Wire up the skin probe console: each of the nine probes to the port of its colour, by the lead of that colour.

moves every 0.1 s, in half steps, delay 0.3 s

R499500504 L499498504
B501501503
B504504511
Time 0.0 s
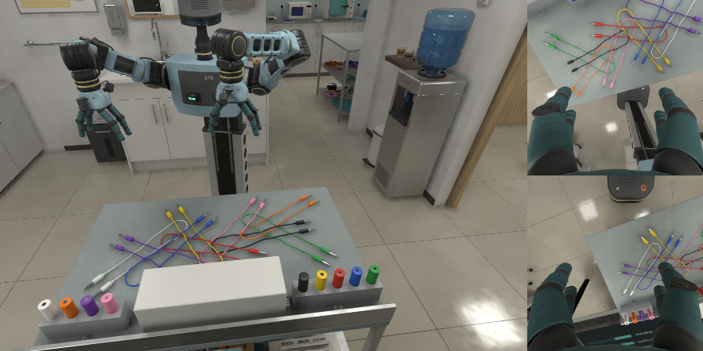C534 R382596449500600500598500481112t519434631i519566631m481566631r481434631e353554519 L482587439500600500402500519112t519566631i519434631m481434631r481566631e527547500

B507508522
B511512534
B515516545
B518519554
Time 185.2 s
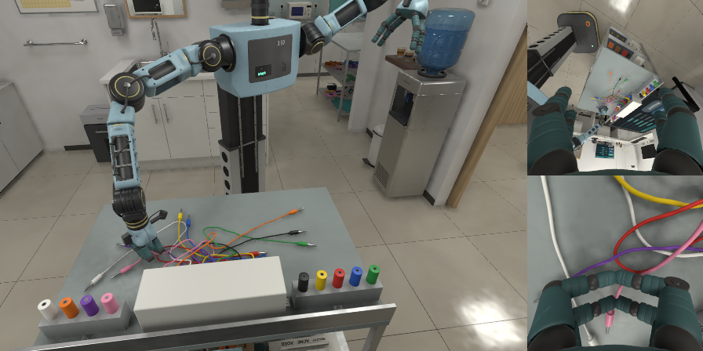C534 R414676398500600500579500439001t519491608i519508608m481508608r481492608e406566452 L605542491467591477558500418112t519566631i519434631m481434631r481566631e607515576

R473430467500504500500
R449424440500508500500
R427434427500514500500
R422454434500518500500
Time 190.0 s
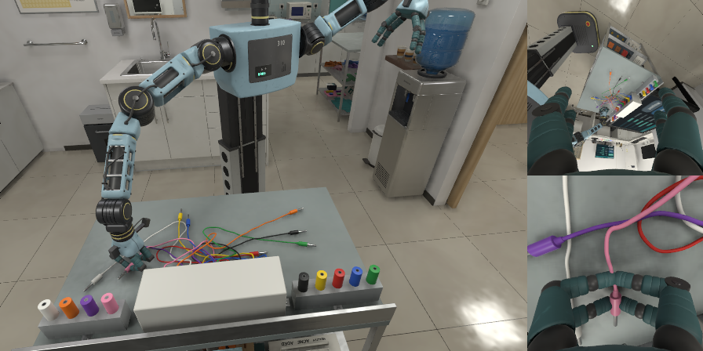C534 R406677389501600498589498455000t519495606i519505606m481512607r481489607e410573450 L605542491467591477558500418112t519566631i519434631m481434631r481566631e607515576

R501454480490576457500
R503454475495576452500
R502454473499574450500
R502452469503572447500
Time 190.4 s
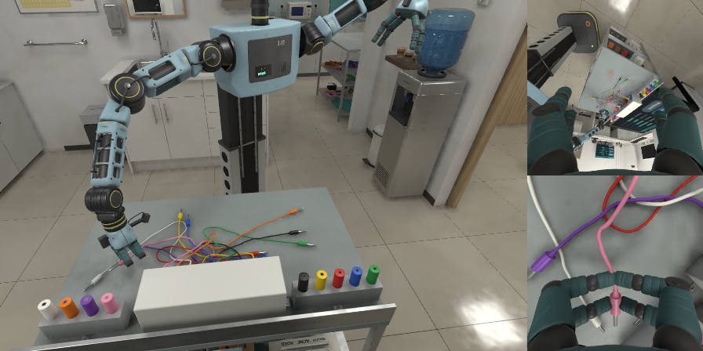C534 R406669387516598486562479424000t519495606i519505606m481512607r481489607e405566452 L605542491467591477558500418112t519566631i519434631m481434631r481566631e607515576

R504454467505572447500
R505452465507570445500
R507452463508570444500
R504448459510568442500
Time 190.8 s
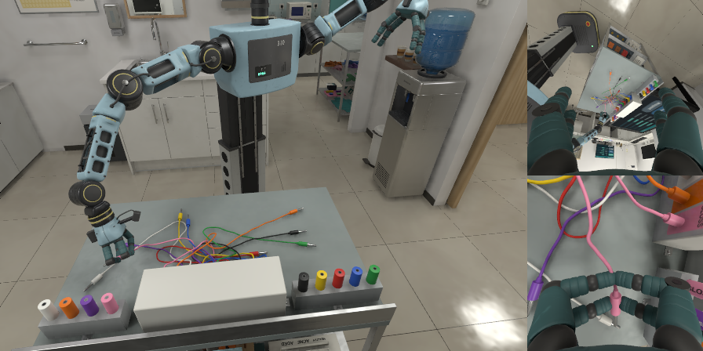C534 R407661381536590476516469406000t519495606i519505606m481512607r481489607e405565453 L605542491467591477558500418112t519566631i519434631m481434631r481566631e607515576

R504446457512568442500
R506442455510568444500
R508440453507566447500
R507438451504564453500
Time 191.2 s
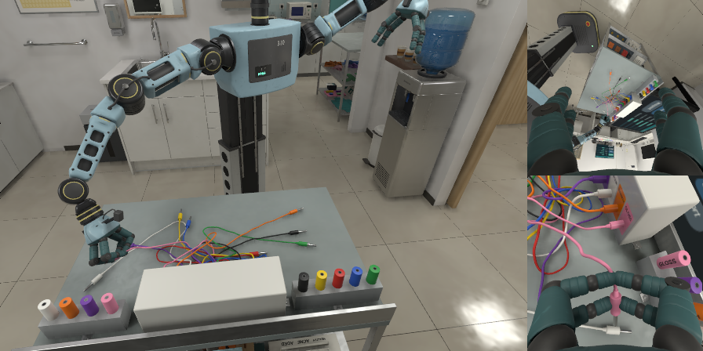C534 R408654375550579465474475407000t519495606i519505606m481512607r481489607e405568454 L605542491467591477558500418112t519566631i519434631m481434631r481566631e607515576

R507436451498562458500
R509434450491560465500
R509430450482562470500e466512559
R507426449468564474500e471536571
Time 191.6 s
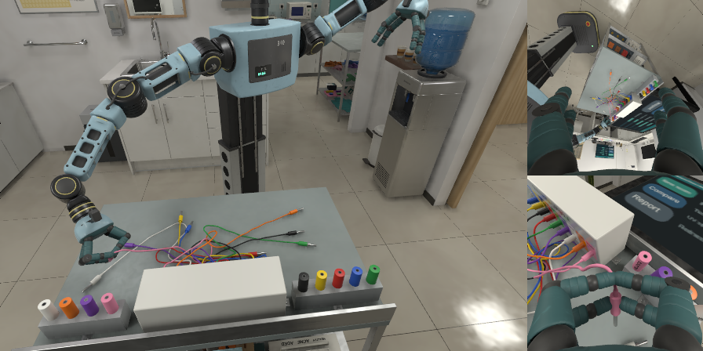C534 R410644366555565448435494424000t519495606i519505606m481512607r481489607e403571457 L605542491467591477558500418112t519566631i519434631m481434631r481566631e607515576

R505422449455568480500e484566577
R504426453444566486500e512604573
R502434459436560489500e559650563
R503454465436548489500e614680539
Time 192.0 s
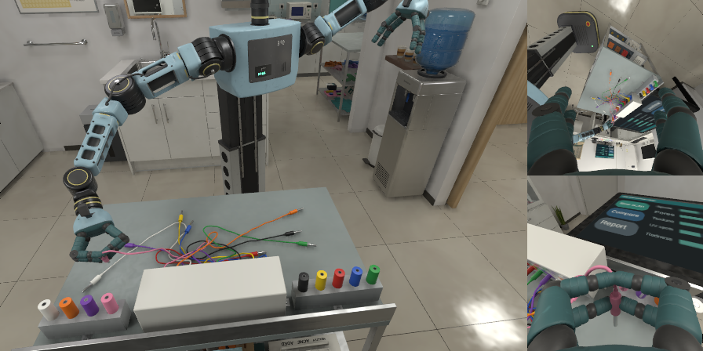C534 R411632355539546420410500457000t519495606i519505606m481512607r481489607e397575469 L605542491467591477558500418112t519566631i519434631m481434631r481566631e607515575

R508480469442534488500
R516508470456520488500
R520528471473510492500
R519530477
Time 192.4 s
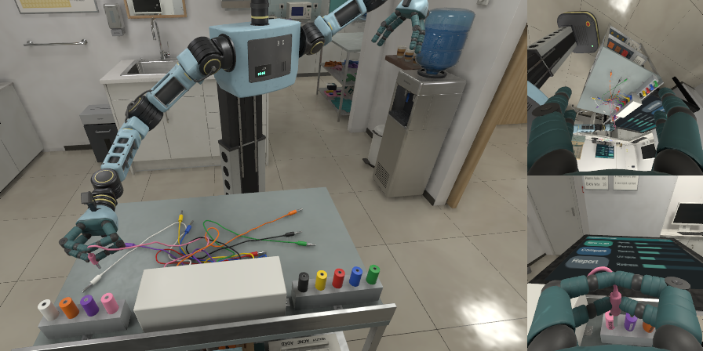C534 R409622348513512402401497486000t519495606i519505606m481512607r481489607e410600477 L605542491467591477558500418112t519566631i519434631m481434631r481566631e607515575

hold
hold
R500498502
hold
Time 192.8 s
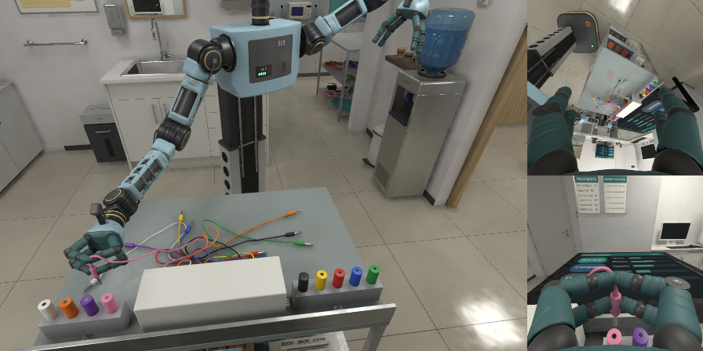C534 R411626344509500400400499491000t519495606i519505606m481512607r481489607e426609471 L605542491467591477558500418112t519566631i519434631m481434631r481566631e607515575

hold
hold
hold
hold
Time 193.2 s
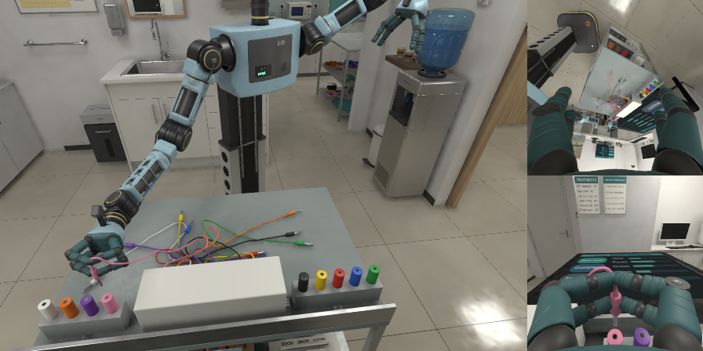C534 R411626344509500400400499491000t519495606i519505606m481511607r481489607e428609470 L605542492467591476558500418112t519566631i519434631m481434631r481566631e607515576

hold
R500504502e502506498 L501506504e500506498
R500518502e502518498 L501518504e500518498
R500528502e500530498 L501530504e500530498
R500528502e500532500 L500530502e500530498
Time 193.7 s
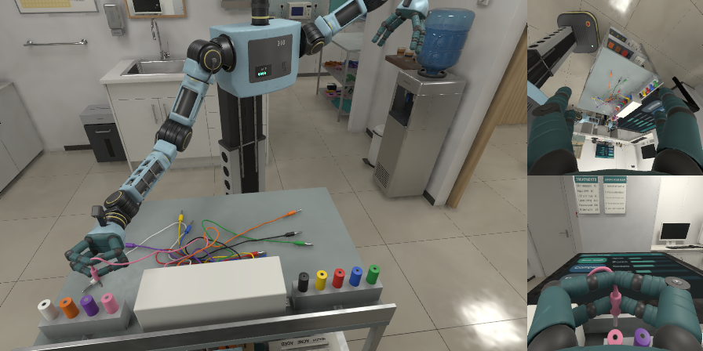C534 R411626343509500400400499491000t519495606i519505606m481511607r481489607e428609470 L605542491467591477558500418112t519566631i519434631m481434631r481566631e607515576

R500516502e500520500 Le500520498
hold
hold
R498500502
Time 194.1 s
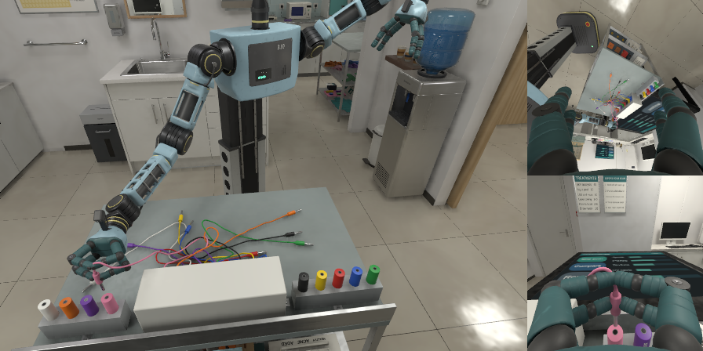C534 R411631343509500400400499491000t519495606i519505606m481511607r481489607e428614470 L605547491467591477558500418112t519566631i519434631m481434631r481566631e607520576

R500506498498500500500
R501514496
R503518495
R504518499
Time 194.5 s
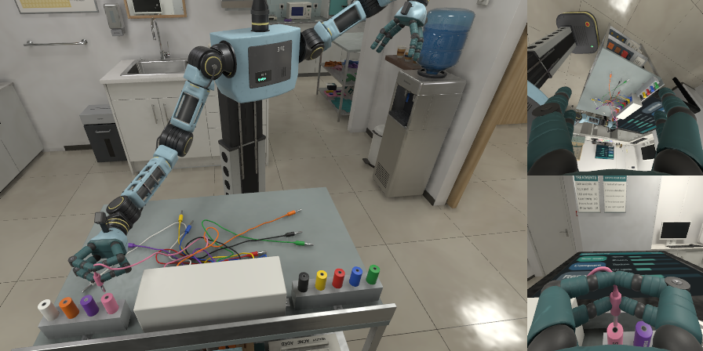C534 R411631343509500400400499491000t519495606i519505606m481511607r481489607e428614470 L605547491467591476558500418112t519566631i519434631m481434631r481566631e607520576

R502516502
R500514502
R498514502
R500514502
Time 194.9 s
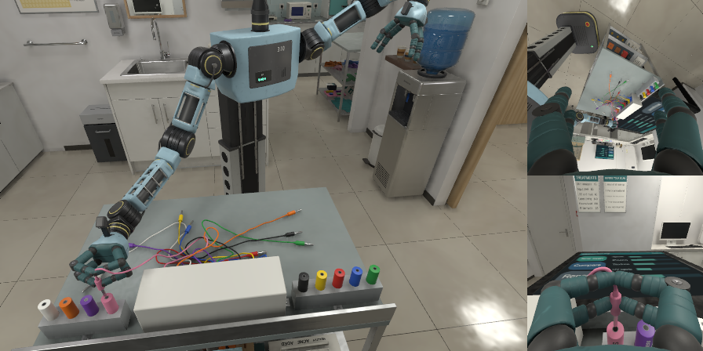C534 R412634342509499400400499491000t519495606i519505606m481512607r481489607e430614467 L605547491467591477558500418112t519566631i519434631m481434631r481566631e607520575

hold
hold
hold
hold
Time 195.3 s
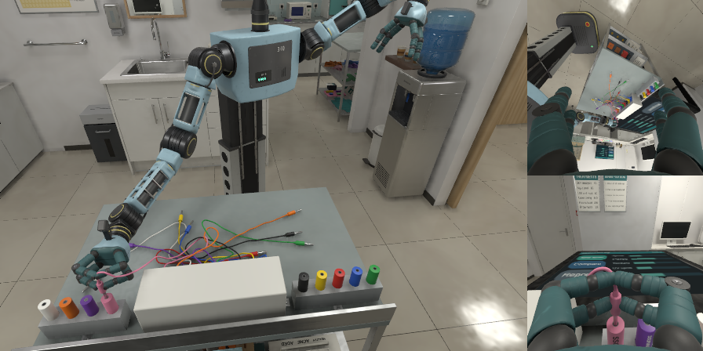C534 R411637342509499400400499491000t519495606i519505606m481511607r481489607e432614466 L605547491467591476558500418112t519566631i519434631m481434631r481566631e607520576

hold
R499506504
R498514502
R500522502
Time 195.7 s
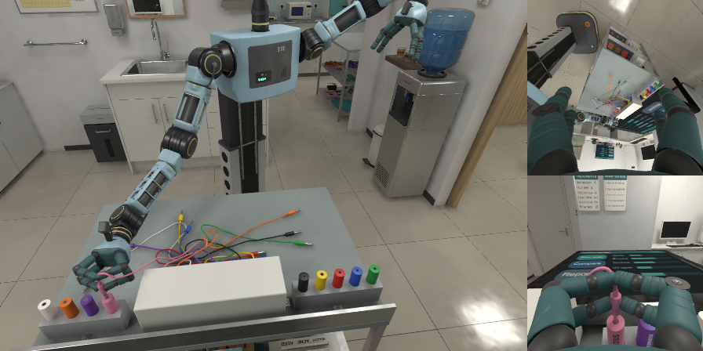C534 R412637342509499400400499491000t519495606i519505606m481512607r481489607e432614465 L605547491467591477558500418112t519566631i519434631m481434631r481566631e607520576

R500526502
R500528500
R500528502
R500530502
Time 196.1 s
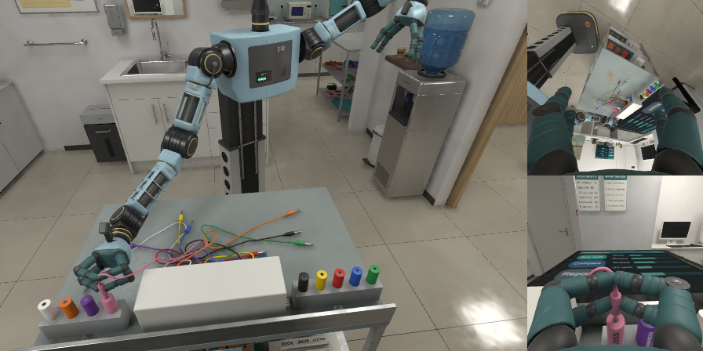C534 R412639342509499400400499491000t519495606i519505606m481512607r481489607e433613463 L605547492467591476558500418112t519566631i519434631m481434631r481566631e607520575

R498530502
R498522500
L496498499
hold
